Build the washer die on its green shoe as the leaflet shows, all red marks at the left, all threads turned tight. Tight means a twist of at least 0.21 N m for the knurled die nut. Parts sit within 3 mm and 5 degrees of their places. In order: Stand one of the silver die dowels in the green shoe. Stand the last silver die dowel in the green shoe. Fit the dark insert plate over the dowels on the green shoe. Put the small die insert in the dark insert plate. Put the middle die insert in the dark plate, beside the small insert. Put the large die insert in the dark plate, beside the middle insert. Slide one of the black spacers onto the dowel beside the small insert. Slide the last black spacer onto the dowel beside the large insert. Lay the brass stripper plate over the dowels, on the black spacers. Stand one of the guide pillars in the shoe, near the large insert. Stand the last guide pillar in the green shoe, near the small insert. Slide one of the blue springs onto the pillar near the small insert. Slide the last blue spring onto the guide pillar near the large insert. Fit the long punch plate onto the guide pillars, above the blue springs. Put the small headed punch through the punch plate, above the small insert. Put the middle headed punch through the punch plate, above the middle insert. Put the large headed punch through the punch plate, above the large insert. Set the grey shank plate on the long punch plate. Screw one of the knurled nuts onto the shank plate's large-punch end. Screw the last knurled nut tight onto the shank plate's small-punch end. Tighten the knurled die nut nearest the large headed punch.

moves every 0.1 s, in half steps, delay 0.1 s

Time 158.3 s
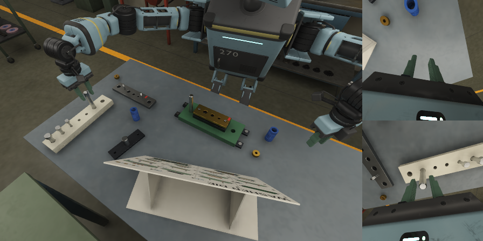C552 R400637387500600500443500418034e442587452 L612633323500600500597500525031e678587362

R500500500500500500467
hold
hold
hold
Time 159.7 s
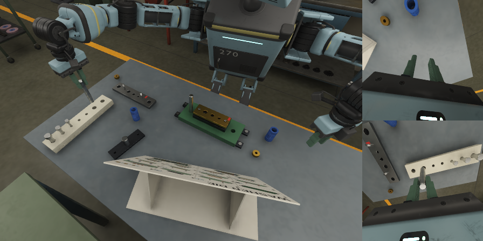C552 R404618385500600500443500418017e445578449 L612633323500600500597499525031e678587362

R592472459
R598492458
R599498457
R598500458
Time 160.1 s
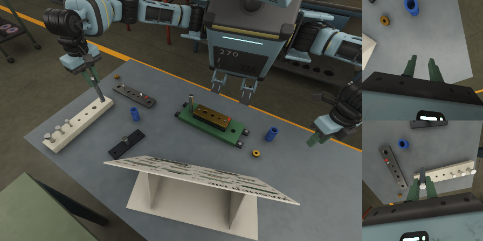C552 R423611377500600500443500418017e447574447 L612633323500600500597500525031e678587362

R599502457
R599504457500498500500e522490469
R599504457e528486466
R599502457
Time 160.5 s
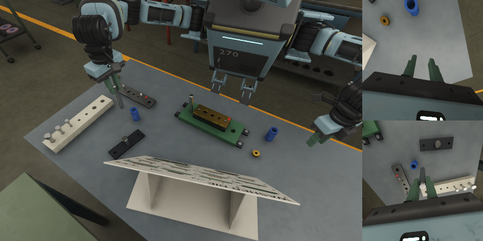C552 R445611367499600500443500418017e451572441 L612633323500600500597499525031e678587362

R599502457
R598502458
R598502458
R598502458
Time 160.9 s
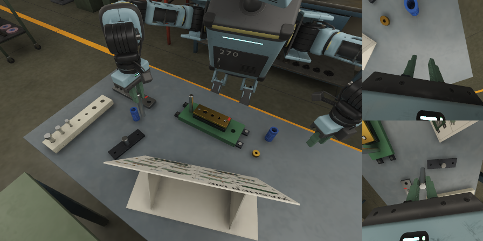C552 R466612357499600500443500418017e458571432 L612633323500600500597500525031e678587362

R601502461e554488456
R600502465498498499500
R601500471
R603502475
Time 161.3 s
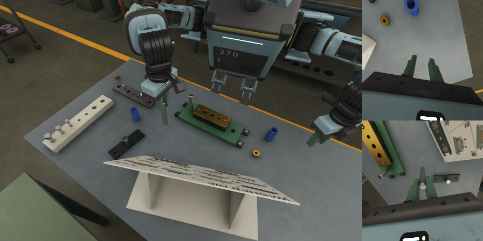C552 R488613347500600500444500417017e470569421 L612633323500600500597500525031e678587362

R606502477
R605502485
R606502496
R606502506
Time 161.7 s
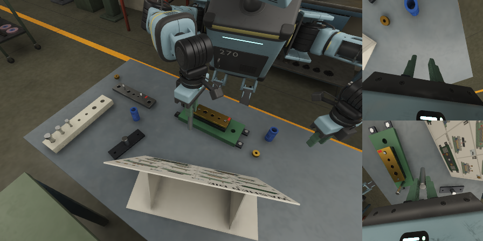C552 R511614342500600500444500417017e482569413 L612633323500600500597500525031e678587362

R604502517
R603504529500498500500
R600512535e536488493
R593522534e538492492
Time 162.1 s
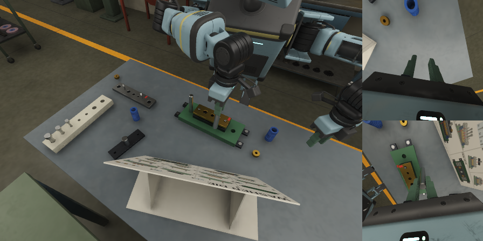C552 R535615345500600499444499417017e492568409 L612633323500600500597500525031e678587362

R575538528
R555552521
R531552512
R515544507
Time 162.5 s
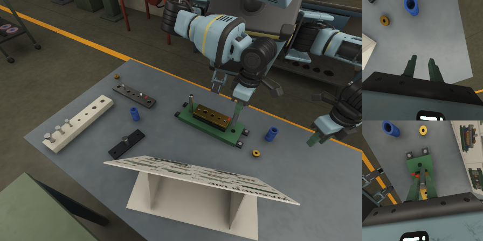C552 R552623351500600499445499417017e499568406 L612633323500600500597500525031e678587362

R503528503
R500512500
R500504500
R500502500
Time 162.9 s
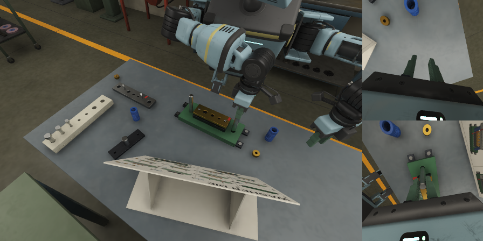C552 R554630352500600499445499417017e499571405 L612633323500600500597500525031e678587362

hold
hold
hold
R500502500
R499506502
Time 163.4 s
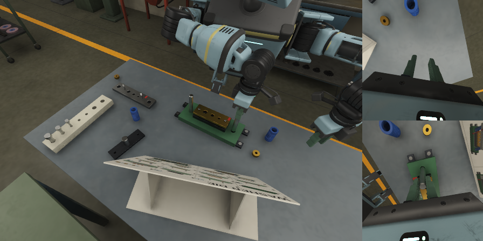C552 R554630352500600499445499417017e499572405 L612633323500600500597500525031e678587362

R499508502
R500506500
R500506500
R500508500
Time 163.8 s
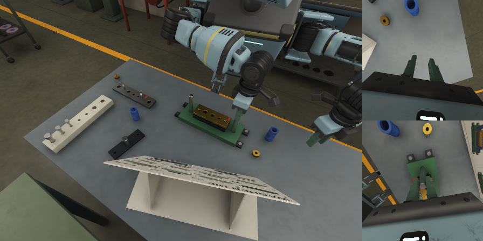C552 R554632352500600499445499417017e498572405 L612633323500600500597500525031e678587362

R500514500
R500518500
R500518500
R499516502
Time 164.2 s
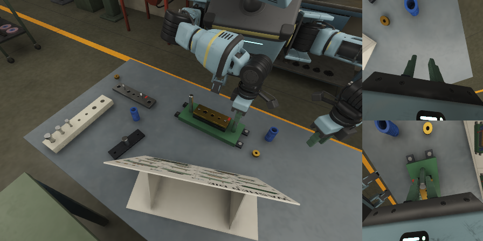C552 R554635352500600499445500417017e498574404 L612633323500600500597500525031e678587362

R499510502
hold
hold
R500506500500500500510
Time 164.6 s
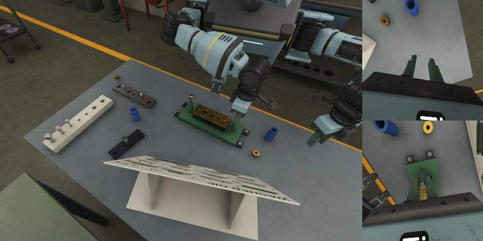C552 R554637352500600499445499417017e498575404 L612633323500600500597500525031e678587362

R500506500500500500506
hold
hold
R500496500 L495500506
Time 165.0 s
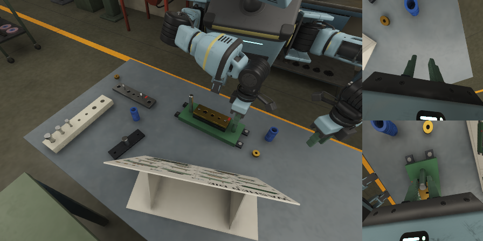C552 R554638352500600499444499417023e498575404 L612633323500600500597500525031e678587362

R500490500 L486500514
R500476500 L473500530500500500504
R500458500 L458500548500498500500
R482450501 L445500561500496500512e478488490
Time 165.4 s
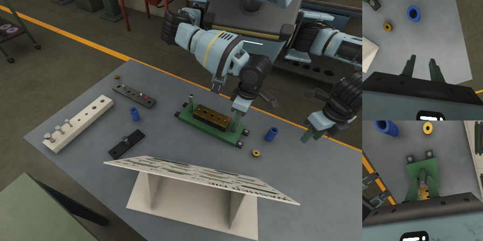C552 R554634352500600499445499417023e498574404 L608633328500600500597500526035e677587362

R448452501 L438500571e472484487
R419464501 L442508566500498500500
R406486501e436490528 L450522552500498500500
R405502500 L467530535
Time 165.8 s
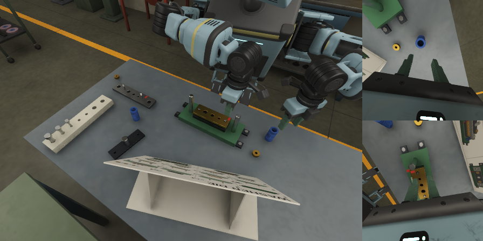C552 R541625352500600499445499417023e491570408 L595634342501600499596500528047e671585359

R402506500 L485534519
R401508502502500501500 L495528506
R401508502 L499518502500498500500
R403508502 L500508500
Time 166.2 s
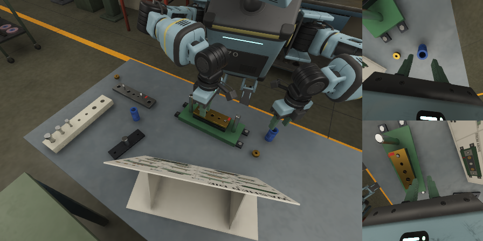C552 R519626353500600499445499417023e477571415 L592641346501600500596499528047e668587357

R402508500 L500504500
R409508501e460506530 L500502500
R419510501
R439510502500502500500
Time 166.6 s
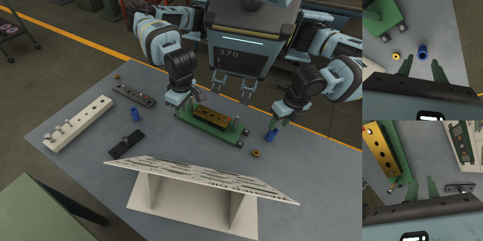C552 R498628354500600499444500417023e466573422 L592641346501600499596499529047e668587357

R456512500
R473512499
R490510500
R500508500
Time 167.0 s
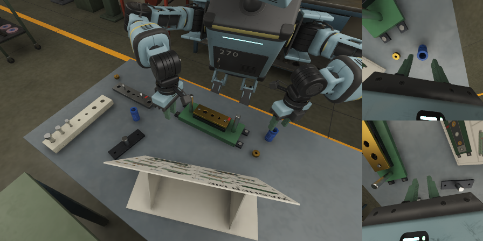C552 R490631354500600500444500417023e462575425 L592641346501600499596499529047e668587357

R500504500
R500502500
hold
hold
L500512500
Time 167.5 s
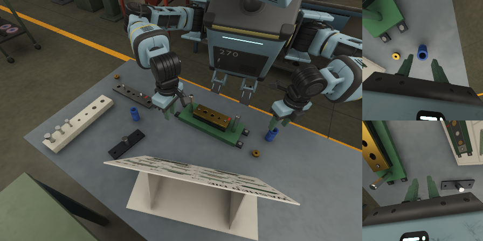C552 R490631354500600500444500417023e461576425 L592641346501600499596499529047e668587357

L499522502
L499532502501500498500
L498536499
L498532499
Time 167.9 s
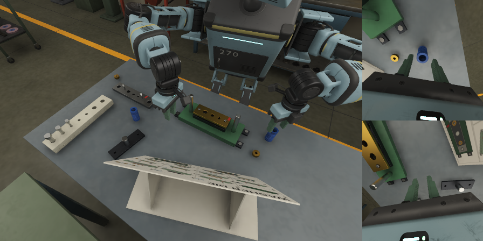C552 R490631354500600500444500417023e462576425 L592646346501600500596499529047e668589357

L500526500
L500516500
L500508500
hold
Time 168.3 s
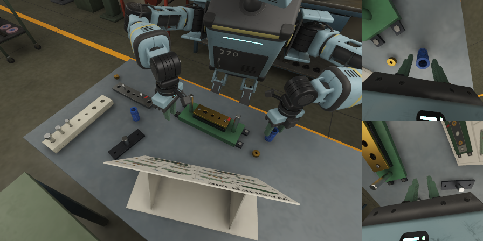C552 R490631354500600500444500417023e462576425 L592651346501600500596499529047e667592356

hold
L500500500502500501460
L500500500502500501460
L500500500500500500460
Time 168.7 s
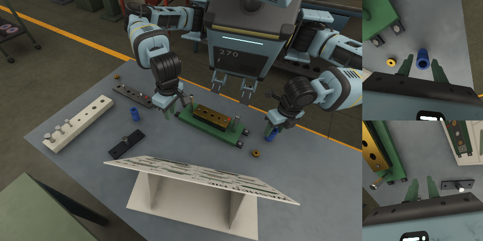C552 R490631354500600500444500417023e462576425 L592652346501600500596499529047e668592356

hold
hold
hold
L500500500500500500465
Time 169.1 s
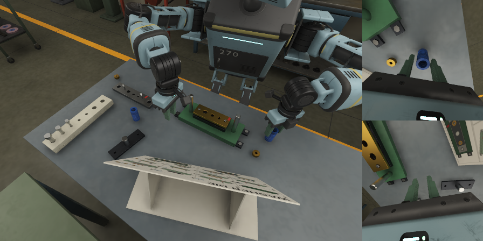C552 R490631354500600500444500417023e462576425 L592652346501600500596499529035e668592356

hold
L500498500
L500492500
L500478500e502482501
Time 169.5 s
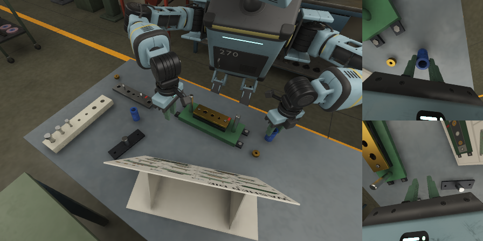C552 R490631354500600500444500417023e462576425 L592652346501600501596499529031e668592356

L497450500
L493422502
L481410505500498500500
L465410505
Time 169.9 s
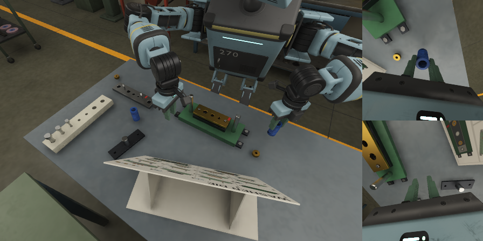C552 R490631354500600500444500417023e462576425 L591639347501600500596499529031e667587357

L441426509500498500500e442456489
L420444513500496500500e423458487
L409456514e410468487
L408462515500498500500e409474491
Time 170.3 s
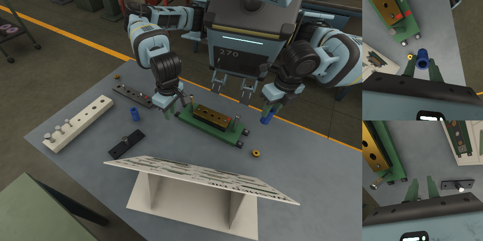C552 R490632354500600500444500417023e462576425 L577624349501600500595499531031e655578355

L416468515e417474497
L429476512500498500500
L444486509
L461496507499498502500
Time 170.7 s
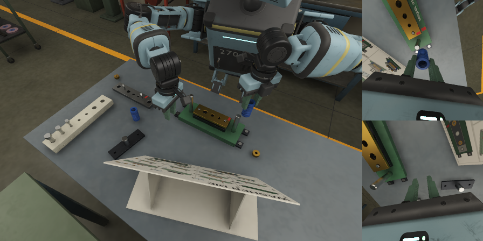C552 R490631354500600500444500417023e462576425 L559617352502600500594498533031e636572354

L480504502
L494506501
L500506500
hold
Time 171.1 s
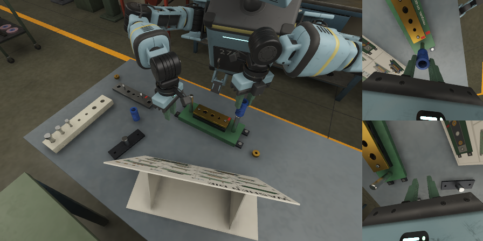C552 R490631354500600500444500417023e462576425 L555618352501600500594499533031e631572354

hold
hold
L500504500
L500508497
L500510497
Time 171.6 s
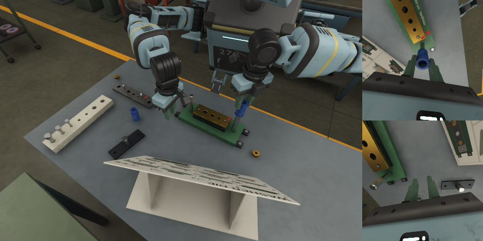C552 R490631354500600500444500417023e462576425 L555619352501600500594499533031e631573354

L500510500
L499510502
L500510500
L500514500
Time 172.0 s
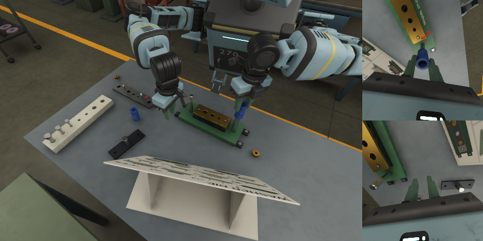C552 R490631354500600500444500417023e462576425 L555621352501600500594499533031e631574354

L500520500
L500530500
L500538500
L500542500
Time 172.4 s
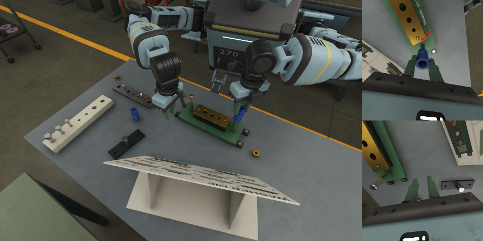C552 R490631354500600500444500417023e462576425 L555627352501600500594499533031e631576353

L500544500
L500546500e501518496
L498546499e503514497
L500544500
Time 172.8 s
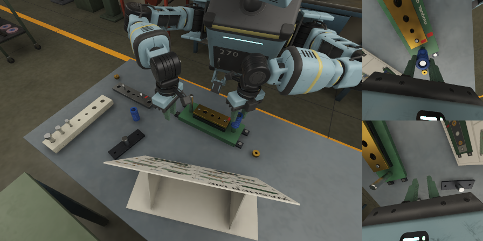C552 R490631354500600500444500417023e462576425 L555637352501600500594499533031e632581352

L500538500
L500530500
L500524500
L500514500
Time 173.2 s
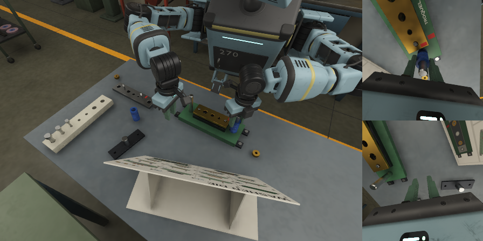C552 R490631354500600500444500417023e462576425 L555645352501600500594499533031e631585351

hold
hold
L500504500500500500510
L500504500500500500506
hold
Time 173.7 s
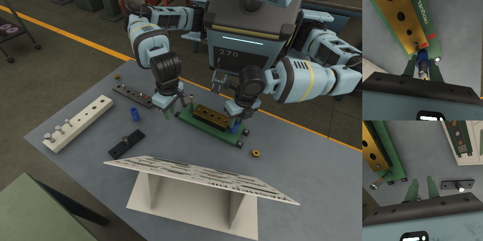C552 R490631354500600500444500417023e462576425 L555646352501600500594499533038e631585351

hold
R493500505 L500496500
R481500511 L500490500
R459500519 L500472500
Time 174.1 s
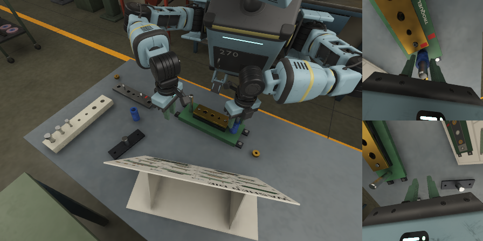C552 R489631355500600500444500417023e461576426 L555646352501600500594499533037e631586351

R436500531 L502452501
R419500540500500500512 L510432503
R408498544e456504557 L525418510
R407498545500500500516e459504560 L552430519
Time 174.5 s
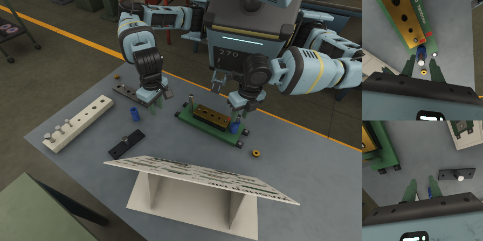C552 R474632362500600500444500417035e454577434 L557634352501600499594499533037e633581352

R407500545e463506558 L578466527
R415508542e470510550 L594498533
R424518536 L599510534
R447528527 L593514531
